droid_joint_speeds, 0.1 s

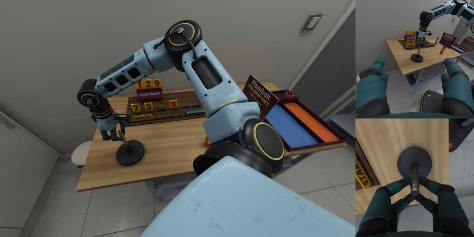R joints -63 147 51 95 -68 66 106, 499 -171 970, 0 0 -100, -54 84 0, 9, tips 18 -12 130, 19 13 131, -19 5 127, -19 -4 128. L joints 9 54 10 100 -53 83 -143, 455 262 1114, 19 -95 -26, -95 -24 18, 112, tips 19 66 131, 19 -66 131, -19 -66 131, -19 66 131. Torso joints 727. Base. Head -54 47. Camera 101 -63 1427, 40 -55 -73, -81 -59 0

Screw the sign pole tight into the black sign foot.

[0.16, 0.00, -0.22, 0.06, 0.09, -0.11, 2.07, 1.00, 0.000, 0.000, 0.000, 0.000, 0.000, 0.000, 0.000, 0.000, 0.000, 0.000, 0.000, 0.000, 0.00, 0.00, 0.01, 0.00, 0.00, 0.00, 0.00, 0.00, 0.000, 0.000, 0.000, 0.000, 0.000, 0.000, 0.000, 0.000, 0.000, 0.000, 0.000, 0.000, -0.002, 0.000, 0.000, 0.00, 0.00, 0.00]
